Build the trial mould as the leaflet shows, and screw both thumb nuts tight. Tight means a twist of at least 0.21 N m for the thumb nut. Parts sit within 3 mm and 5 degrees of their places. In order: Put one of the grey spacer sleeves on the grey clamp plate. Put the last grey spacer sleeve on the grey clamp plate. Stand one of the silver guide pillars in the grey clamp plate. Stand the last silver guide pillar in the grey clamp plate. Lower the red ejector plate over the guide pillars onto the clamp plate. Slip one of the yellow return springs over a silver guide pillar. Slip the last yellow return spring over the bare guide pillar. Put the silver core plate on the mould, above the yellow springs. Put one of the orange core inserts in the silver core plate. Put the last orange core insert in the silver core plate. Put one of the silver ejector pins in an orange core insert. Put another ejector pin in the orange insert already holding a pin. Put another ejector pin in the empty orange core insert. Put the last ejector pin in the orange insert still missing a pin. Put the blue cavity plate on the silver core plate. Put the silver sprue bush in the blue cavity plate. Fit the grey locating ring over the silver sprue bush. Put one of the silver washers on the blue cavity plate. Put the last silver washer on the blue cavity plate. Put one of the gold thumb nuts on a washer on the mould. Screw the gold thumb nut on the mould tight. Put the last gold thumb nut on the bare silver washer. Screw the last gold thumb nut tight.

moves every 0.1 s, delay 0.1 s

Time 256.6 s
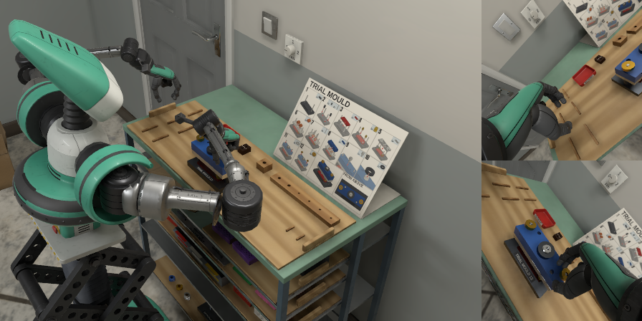C537 R487749579501600501545499589033t515524624i524570625m507573626r490540566l478539559e503707476 L437734648500600500411500455038t515480624i523427625m506427625r490460566l478461559e332698640

R528501502
R506500517
R478500525
R467500515e503498523
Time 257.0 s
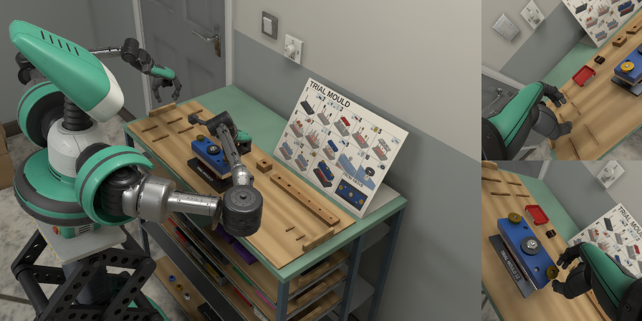C537 R495749580500600500545500589032t514523624i524570625m506570625r490540566l478539559e503708473 L438733647500600500411500455038t515480624i523427625m506427625r490460566l478461559e332698640

R471500497
R495499482t504506500
R522500475t501502500
R533500485
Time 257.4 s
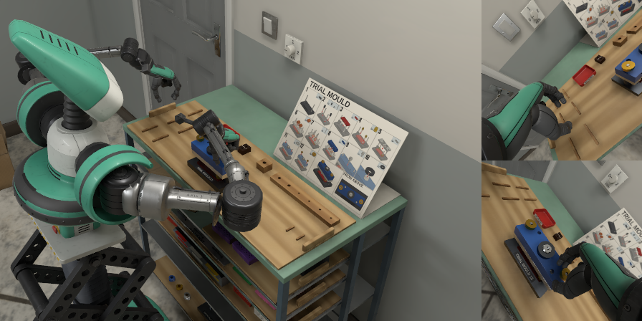C537 R487749579501600500545499589032t516524624i524570625m507573626r490540566l478539559e503707476 L437734647500600500411500455038t515480624i523427625m506427625r490460566l478461559e332698640

R528501502t499499500
R506500517
R478499524
R467499515e503498523
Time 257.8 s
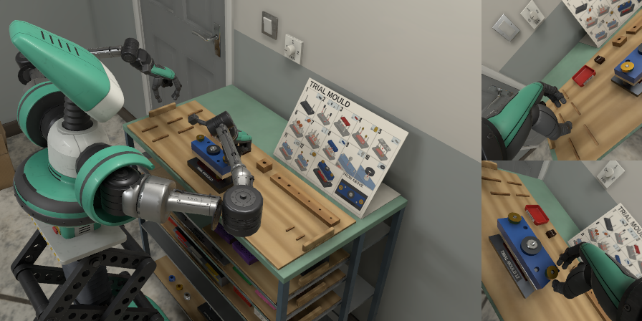C537 R495749580500600500545500589032t514523624i524570625m506570625r490540566l478539559e503708473 L438734647500600500411500455038t515480624i523427625m506427625r490460566l478461559e332698640

R471499497t506504500
R495500482t504506500
R522500475t501502500
R533500485
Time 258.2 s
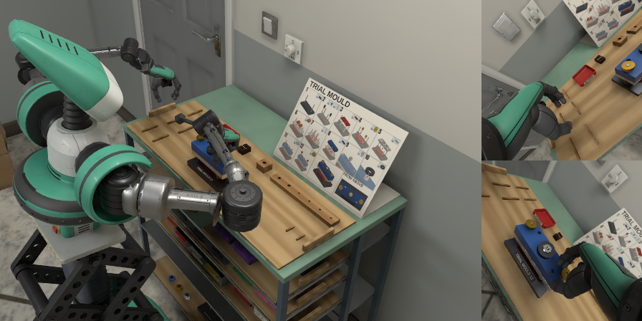C537 R486749580501600500545500589032t515524624i524570625m507570626r490540566l478539559e503707476 L437734648500600500411500455038t515480624i523427625m506427625r490460566l478461559e332698640

R528501502
R505501517
R478500524e504499530
R467499515e503498523
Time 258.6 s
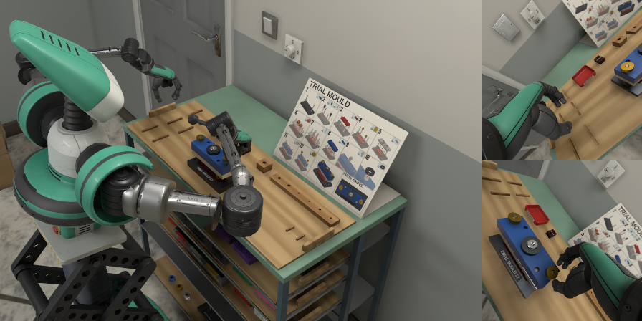C537 R494749580500600500545500589032t513523624i524570625m506570625r490540566l478539559e503708473 L438734647500600500411500455038t515480624i523427625m506427625r490460566l478461559e332698640

R472499497e501498503
R495500482t504505500
R522500476t501501500
R533500485
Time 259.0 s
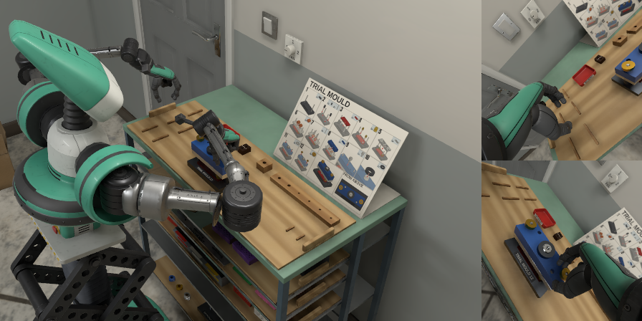C537 R487749579501600500545499589033t515524625i524570625m507573626r490540566l478539559e503707476 L437734648500600500411500455038t515480624i523427625m506427625r490460566l478461559e332699640

R528500502
R505500517
R478500524
R467500515
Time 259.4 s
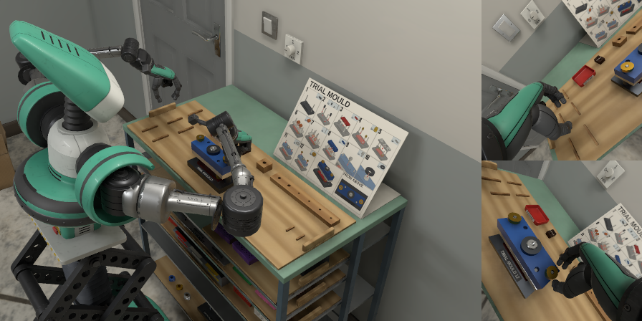C537 R495749580500600500545500589032t514523625i524570625m506570625r490540566l478539559e503708473 L438733647500600500411500455038t515480624i523427625m506427625r490460566l478461559e332699640

R471500497e500497505
R495500482t504506499
R522499476t501502500
R533500485
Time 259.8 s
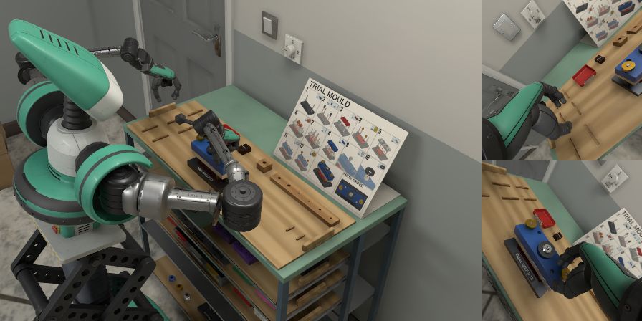C537 R487749579501600500545499589032t516524624i524570625m507573626r490540566l478539559e503707476 L437734648500600500411500455038t515480624i523427625m506427625r490460566l478461559e332698640

R528501502t499499500
R506501517
R478500524
R472499515
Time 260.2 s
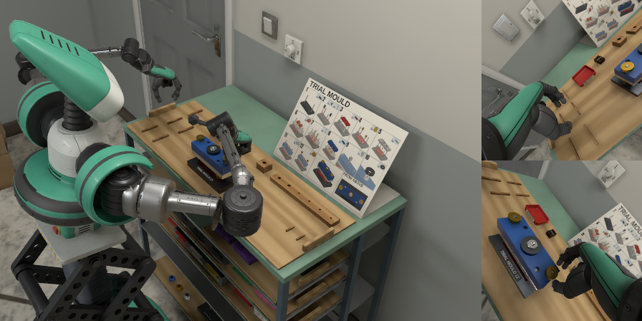C537 R495750580500600500545500589032t514523624i524570625m506570625r490540566l478539559e503708473 L438734647500600500411500455038t515480624i523427625m506427625r490460566l478461559e332698640

R488499497t506504500
R505499487t506507500e498496486
R507500489t502503500
Rt500501500
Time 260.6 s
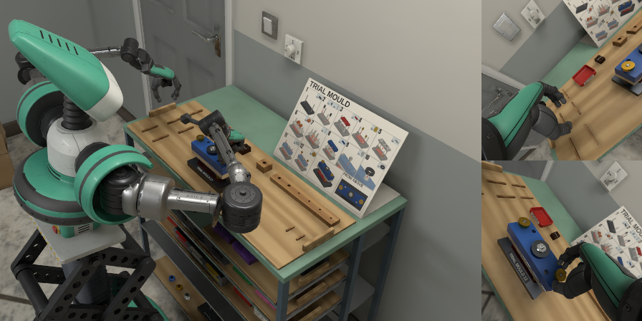C537 R490749580500600500545500589032t515523624i524570625m506570625r490540566l478539559e503708475 L437734647500600500411500455038t515480624i523427625m506427625r490460566l478461559e332698640

hold
hold
hold
hold
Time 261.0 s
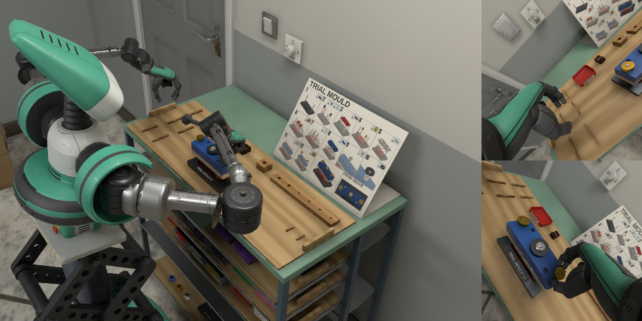C537 R491749579500600500545500589031t516524624i524570625m506570625r490540566l478539559e503707474 L437734647500600500411500455038t515480624i523427625m506427625r490460566l478461559e332698640

R489500499
R483500498
R500500491
R524500485
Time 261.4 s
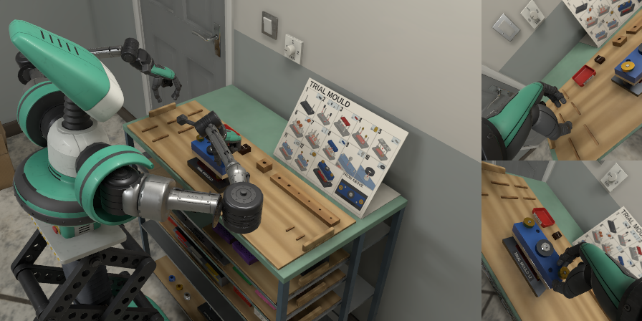C537 R487749579500600500545499589032t516524624i524570625m506573626r490540566l478539559e503707475 L438734647500600500411500455038t515480624i523427625m506427625r490460566l478461559e332698640

R530500494
R519500509
R492500522
R471500522e504498529
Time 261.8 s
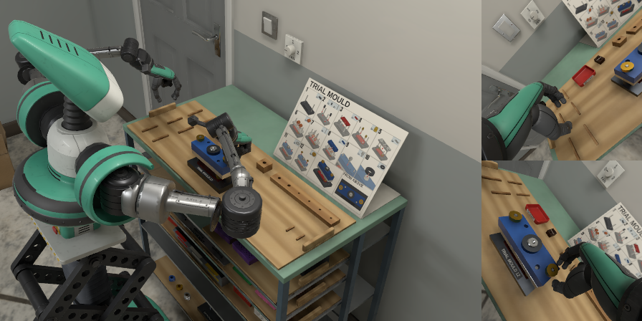C537 R496750579500600500545500589031t515524624i524570625m506570625r490540566l478539559e502708472 L438733647500600500411500455038t515480624i523427625m506427625r490460566l478461559e332698640

R468500506
R481499489t506506500
R509500477
R531500478t500501500
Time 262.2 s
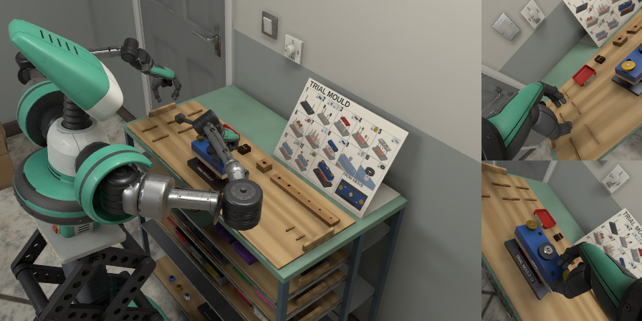C537 R486750580501600500545500589031t515524625i524570625m506570626r490540566l478539559e503707477 L437734648500600500411500455038t515480624i523427625m506427625r490460566l478461559e332698640

R533500493
R519500510
R491500522
R471500522
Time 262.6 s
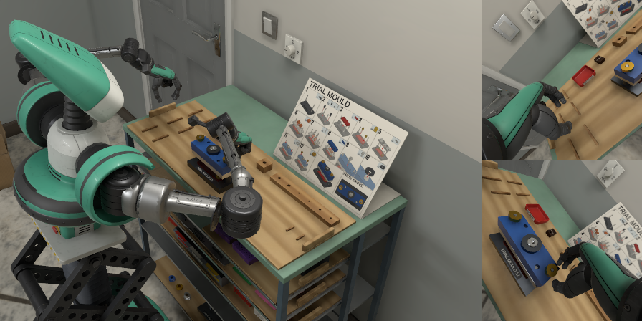C537 R496750579500600500545500589031t515524625i524570625m506570625r490540566l478539559e503708472 L438733647500600500411500455038t515480624i523427625m506427625r490460566l478461559e332698640

R468500506e502498514
R480500489t507506500
R509500478
R530499478t501501500
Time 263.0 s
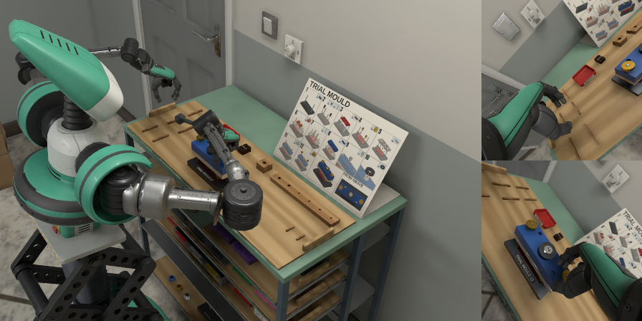C537 R486750580501600500545499589031t515524625i524570625m507570626r490540566l478539559e503707477 L437734647500600500411500455038t515480624i523427625m506427625r490460566l478461559e332699640

R533500493t499500500
R519500510
R491500522
R470500522
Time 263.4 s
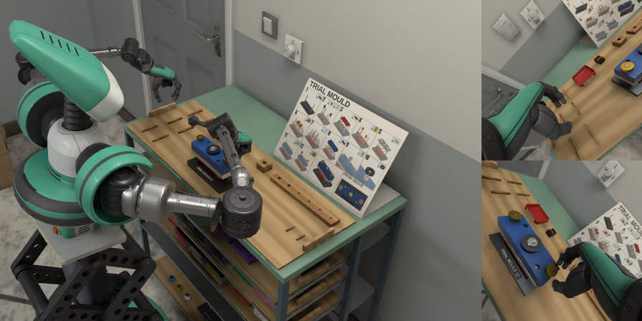C537 R496750579500600500545500589031t515524625i524570625m506570625r490540566l478539559e503708472 L438733647500600500411500455038t515480624i523427625m506427625r490460566l478461559e332698640

R468500506e502498514
R481500489t507506500
R509499478
R530500478t501501500
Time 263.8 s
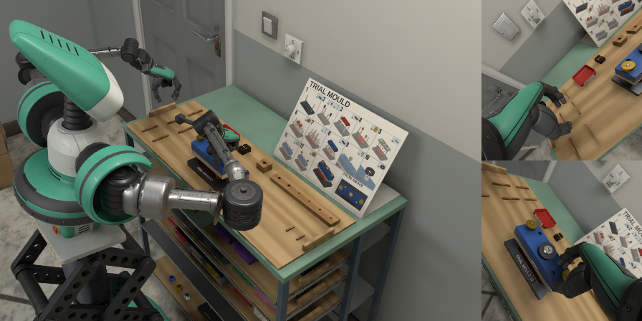C537 R486750580501600500545499589032t515523625i524570625m507570626r490540566l478539559e503707477 L437734648500600500411500455038t515480624i523427625m506427625r490460566l478461559e332699640

R533500493
R519501510
R491500522
R470500522e504499529
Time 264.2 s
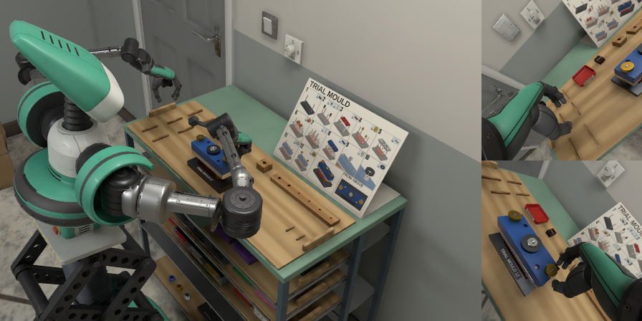C537 R496750579500600500545500589031t515524625i524570625m506570625r490540566l478539559e503708472 L438733647500600500411500455038t515480624i523427625m506427625r490460566l478461559e332699640

R468499507e502498514
R481499490t506506499e499498494
R509500478
R530500478
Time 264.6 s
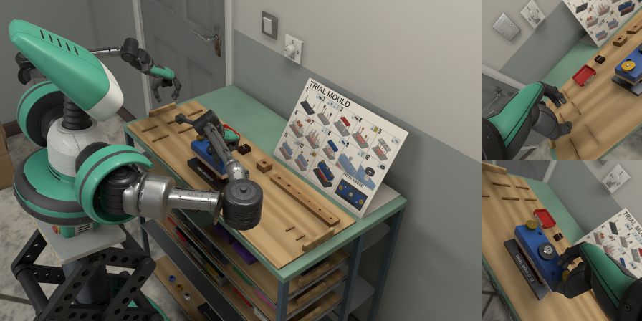C537 R486750581501600500545500589031t515523625i524570625m506570625r490540566l478539559e503707477 L437734647500600500411500455038t515480624i523427625m506427625r490460566l478461559e332698640

R532501492
R519500509t500499500
R491499521
R472499521
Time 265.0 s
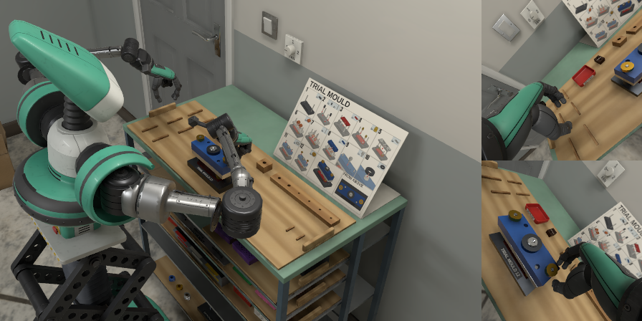C537 R496750578500600500545500589031t515524624i524570625m506570625r490540566l478539559e502708472 L438733647500600500411500455038t515480624i523427625m506427625r490460566l478461559e332698640

R479500506
R496500492t508506501
R508499488t504505500e499496484
Rt501502500
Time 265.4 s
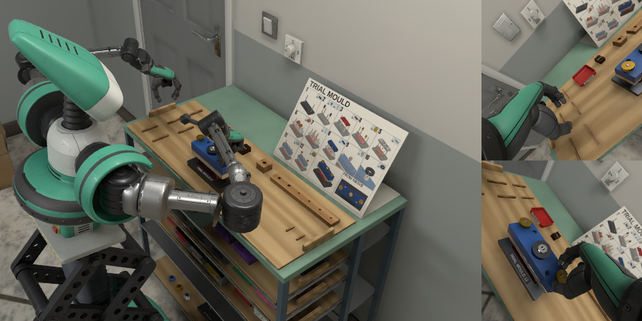C537 R490750580500600500545500589032t515523624i524570625m506570625r490540566l478539559e503708476 L437734647500600500411500455038t515480624i523427625m506427625r490460566l478461559e332698640

Rt499500500
hold
R499500500t499499500
hold
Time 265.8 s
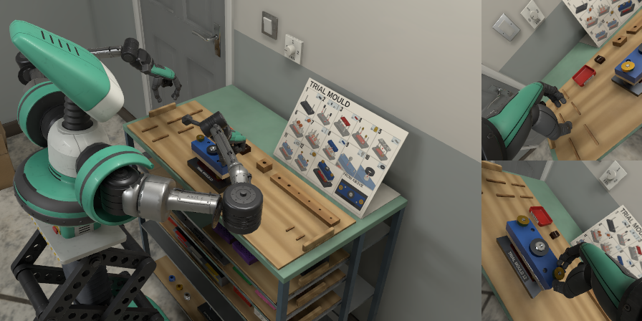C537 R491750579500600500545500589031t515524624i524570625m506570625r490540566l478539559e503707474 L438734647500600500411500455038t515480624i523427625m506427625r490460566l478461559e332699640

hold
hold
hold
R501500500
hold
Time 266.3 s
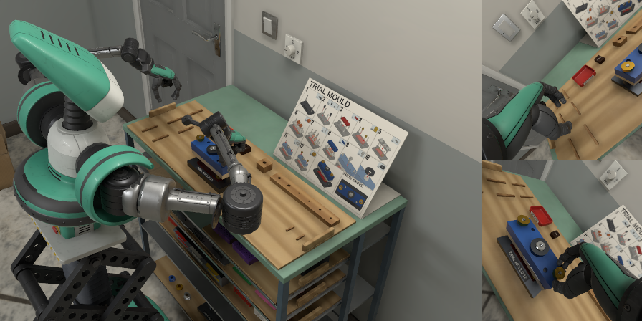C537 R491750579500600500545500589031t515524624i524570625m506570625r490540566l478539559e503707474 L438734647500600500411500455038t515480624i523427625m506427625r490460566l478461559e332699640

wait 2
R499500499t500505500i500495500m500495500
R499500498
Rt500505500i500495500m500495500
Rt500499500i500495500m500495500
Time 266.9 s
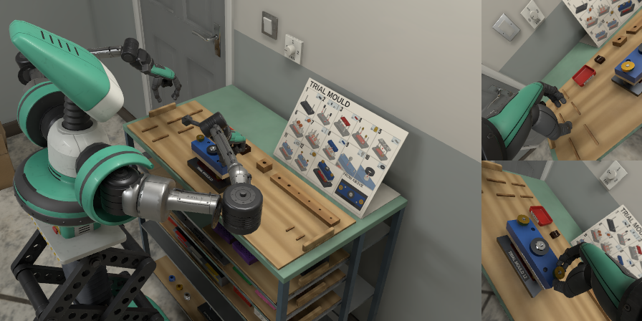C537 R491750579500600500545500589025t515527624i524566625m506566625r490540566l478539559e503707474 L438734647500600500411500455038t515480624i523427625m506427625r490460566l478461559e332699640

Rt500506499i500497499m500497499
Rt502519494i499491497m499491496r500500498l501500498
Rt503531488i498486495m499487493r500500497
Rt503533486i497485494m499485493l501500497
R500499500i497484494m500485493r500500497
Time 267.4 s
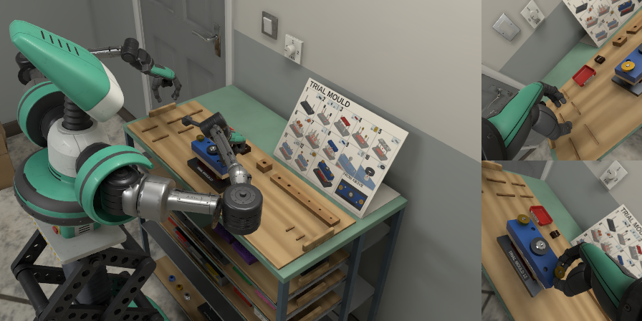C537 R491750579500600500545500589019t516530624i524564625m506563625r490540564l479539558e503707474 L438734647500600500411500455038t515480624i523427625m506427625r490460566l478461559e332699640

Rt502524491i498487496m500488495r500500497l501500498
Rt501522493i498488497m500489496l500500498
Rr500500497l500500498
Rt501522492l500500498
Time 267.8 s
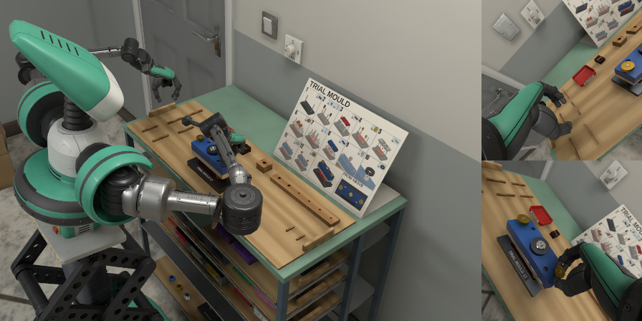C537 R491750579500600500545500589019t516530624i524564625m506563625r491540561l479539555e503707474 L438734647500600500411500455038t515480624i523427625m506427625r490460566l478461559e332699640

hold
Ri498488496r500501498l500501498
R500499500
hold
Rr499501499l500501499
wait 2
R500499500500514500500r500501499l500501499
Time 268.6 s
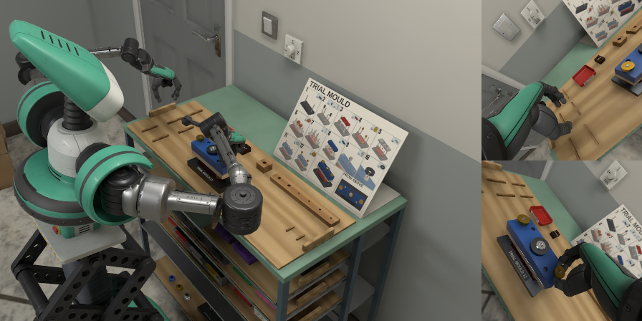C537 R491750579500600500545500589019t516530624i524564625m506563625r490541557l478541551e503707474 L437734647500600500411500455038t515480624i523427625m506427625r490460566l478461559e332699640

R500499500500528500500
R500499501500535500500
R500499500500535499500
R501499500500536499500t506524492i498488496r500501499e500498535
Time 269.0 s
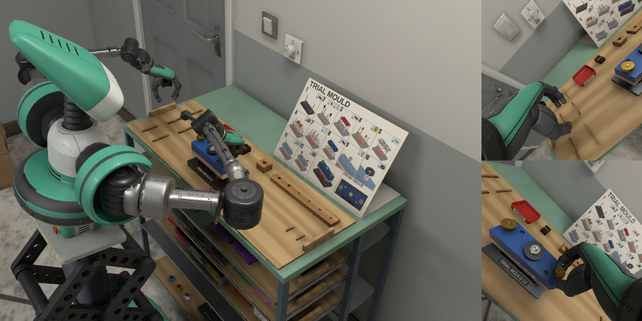C537 R491750579500600500570500571018t512530624i524563625m506563625r490542556l478542551e504708480 L437734647500600500411500455038t515480624i523427625m506427625r490460566l478461559e332699640

R501499499500535500500t508527490i497487495m500487494
R501499499500530500500t509530488i497485495m500485493
R501499499499525500500t510532487i497485494e498499525 L500500499
R500499499499522500500t511532487i497484494e497490524
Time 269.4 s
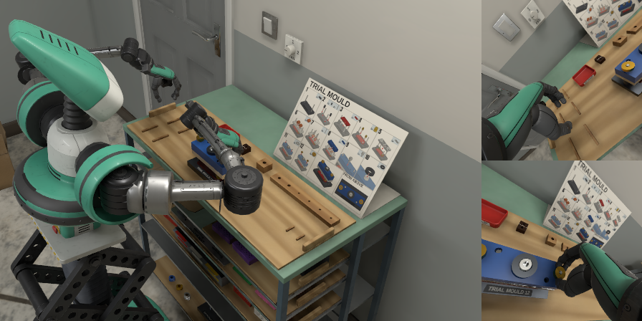C537 R491750579500600501595499532018t510530624i524563625m506563625r490543556l478542550e504708492 L437734647500600500411500455038t515480624i523427625m506427625r490460566l478461559e332698640

R500498500500522500500t512532487e497482521
R500498500500522500500e496478519
R500498500500521500500t515532486e495477519
R499498500500521500500e494477519
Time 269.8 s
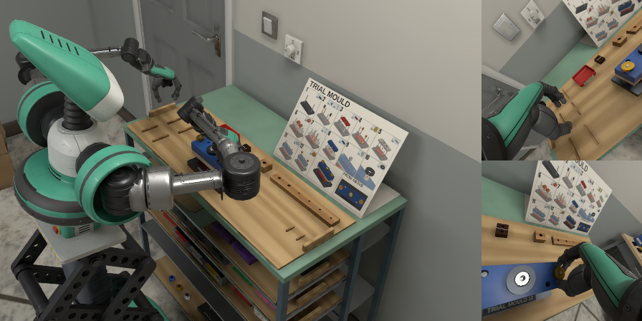C537 R491750579500600501600499501016t508531623i525561625m507562625r490543555l478542550e503702501 L438734647500600500411500455038t515480624i523427625m506427625r490460566l478461559e332698640

R499498500500521500500t517532486e493479519
R500498501500516500500e494484514
R500498501500511500500e496490509
R500498500500508501500t519532486i496485494m498485493e497493506
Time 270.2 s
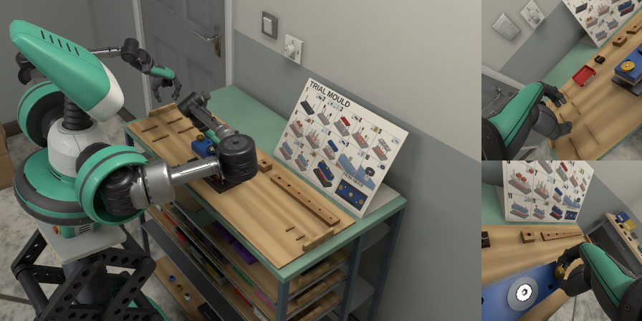C537 R491750579501600500597499475016t507531623i525561625m507562625r490543555l478542550e500694507 L438734647500600500411500455038t515480624i523427625m506427625r490460566l478461559e332698640

R500498500500508501500e497492505
R500498501500507500500t520532485
R500498501500507500500e496492507
R500498501500508500500t521532485i497484494m499487494
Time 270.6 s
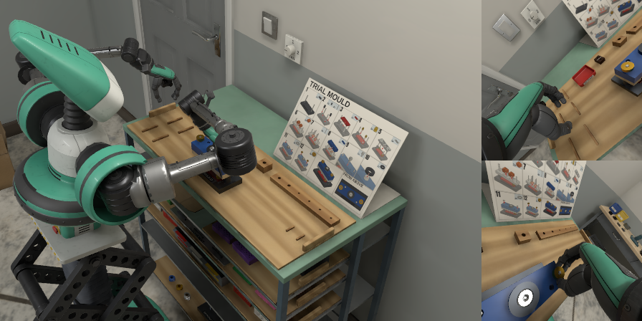C537 R491750578501600500594499465015t508532623i524562625m506561625r490543555l478542550e499692509 L438733647500600500411500455038t515480624i523427625m506427625r490460566l478461559e332698640

R500498502500508500500t521532485i497482493m500490495e496491506
R501498503500508500500
R501498503501508501500i495480492e496493506
R501498503501508501500e496492505
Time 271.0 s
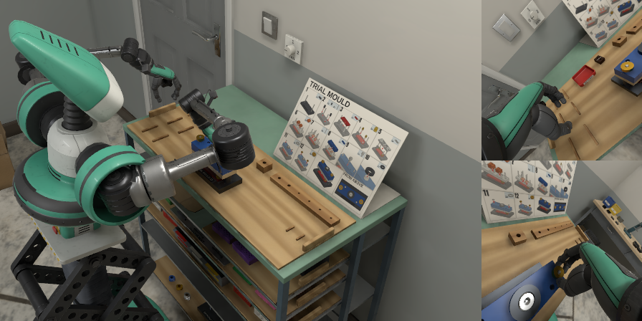C537 R491750578501600499590499456013t509532623i526563625m506558623r490543555l478542550e498689512 L437733647500600500411500455038t515480624i523427625m506427625r490460566l478461559e332698640

R501498503501507500500
R501498503500507500500e496494506
R502498504501508500500t519531485i499481493m500494498e496494506
R503498505501508500500e495491506
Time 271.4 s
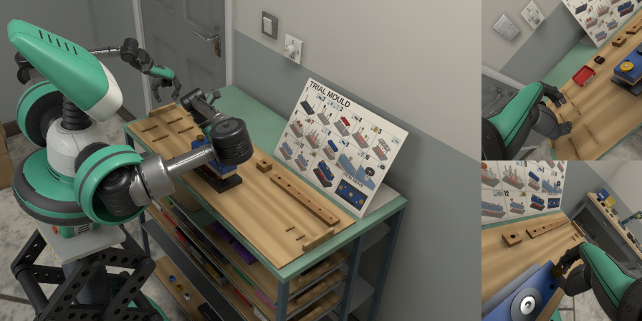C537 R490750577501600500585499447012t512533623i521564625m506556622r490543555l478542550e497686513 L437733647500600500411500455038t515480624i523427625m506427625r490460566l478461559e332698640

R503498505501508500500e495492506
R503498505501507500500t507528487i499484494m499493496e495493507
R503498505501508500500e496494506
R503498505501513501500e492489508
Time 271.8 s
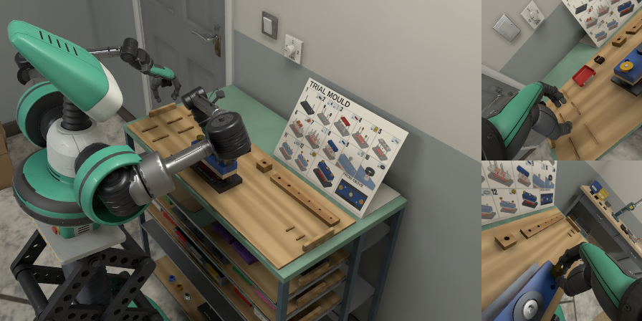C537 R490750577501600500579499439011t511534623i523564625m506555622r490543555l478542550e495683515 L437733647500600500411500455038t515480624i523427625m506427625r490460566l478461559e332698640

R502498505501518501500e488484512
R502497505501521500500t513526489e488486512
R502497504501520500500e492495511
R503497504501513500500t515523490i497484494m501492496
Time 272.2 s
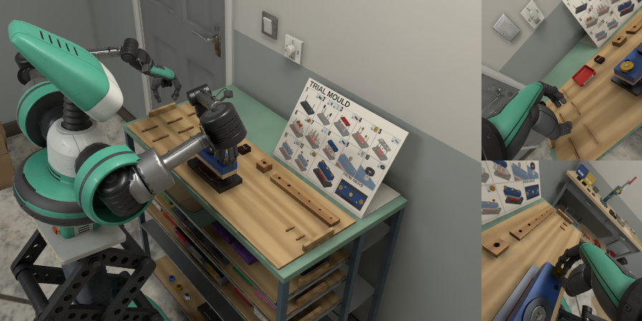C537 R490751578501600500563499422007t505537621i524563625m505555622r490543555l478542550e491679519 L437734647500600500411500455038t515480624i523427625m506427625r490460566l478461559e332699640

Rt513526489i497481494m500490496
hold
hold
R501501501500500500500t514525490i495481493m500489495
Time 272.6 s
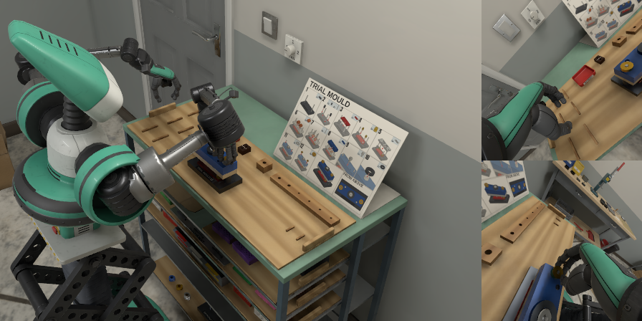C537 R490750578501600500554499416003t504541620i526562625m505554623r490543555l478542550e490679521 L437733647500600500411500455038t515480624i523427625m506427625r490460566l478461559e332698640

hold
R501500501
Rt514525489i496479493m501490495
hold
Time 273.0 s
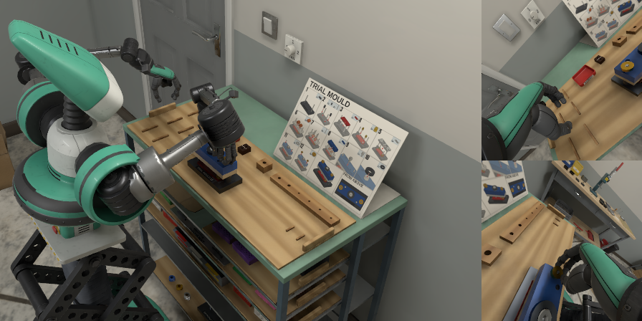C537 R490750578502600500553499415001t503542621i525562626m504553623r490543555l478542550e490678521 L437734647500600500411500455038t515480624i523427625m506427625r490460566l478461559e332698640

R501500500500500500500
Rt514526488i493479492m499488494
hold
Rt513525487m498489494
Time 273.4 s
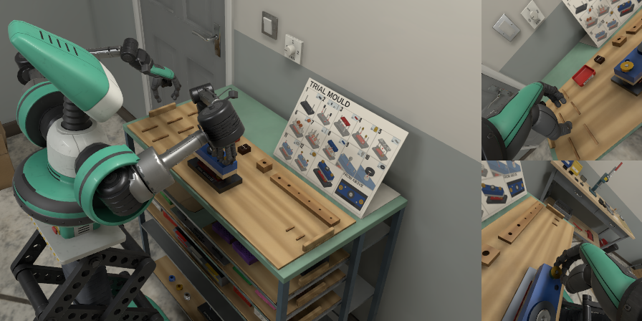C537 R490750577502600499553498415000t505543621i528561626m508552623r490543555l478542550e490678521 L437733647500600500411500455038t515480624i523427625m506427625r490460566l478461559e332698640

Ri494479492
Rt512524488i495481493m496490495
Rt511516493i495484494m497495497r500499502l500499501
Rt509496500i497497498m499507501r500499504l501498505
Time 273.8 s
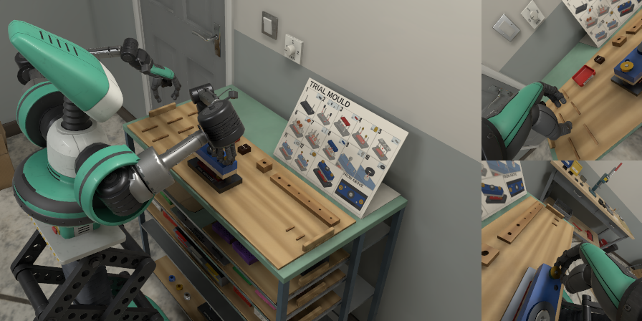C537 R490750577502600499553498415000t505543620i527560626m507552623r490543556l478542550e490678521 L437733647500600500411500455038t515480624i523427625m506427625r490460566l478461559e332698640

R501500503t506479503i498509499m501519503r500498508l501497506
Rt507476503i499511499m500518502r500499505l501498507
Rt508478503i499512499m499517502
Rt509489501i499506500m500507500r500500502
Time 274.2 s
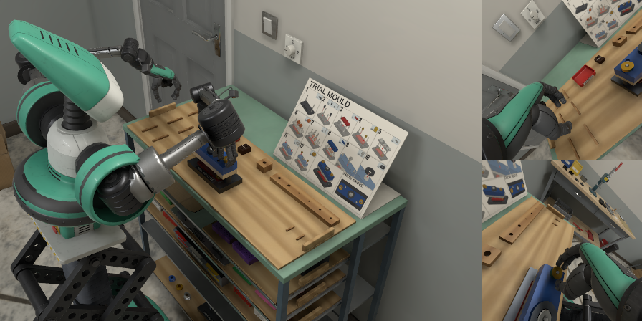C537 R490750578502600499553498415026t508527623i525567625m507567626r490541562l479539557e490678521 L437733647500600500411500455038t515480624i523427625m506427625r490460566l478461559e332698640

Rt505499500i499502500m500503500l500500502
Rt502503500r500500502l500500501
Ri500499500m500499500r500500502
hold
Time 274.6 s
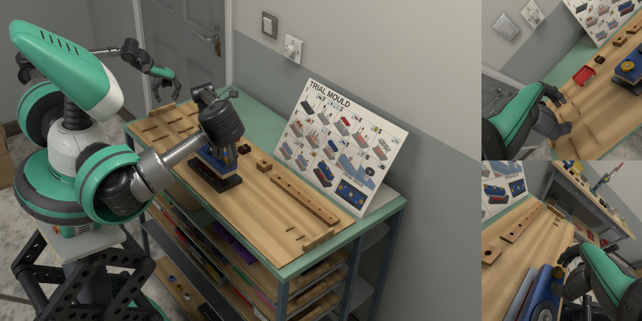C537 R490750578502600500553499415040t516519624i524573625m506574626r490541564l479539560e490678521 L437734647500600500411500455038t515480624i523427625m506427625r490460566l478461559e332698640

Rt499501501r500499501
R500500500500499500500t500502500m500499499
R501499501501486501500t500501500e497487495
R502498503501470501500t500501500e497480489
R502498502500460501500
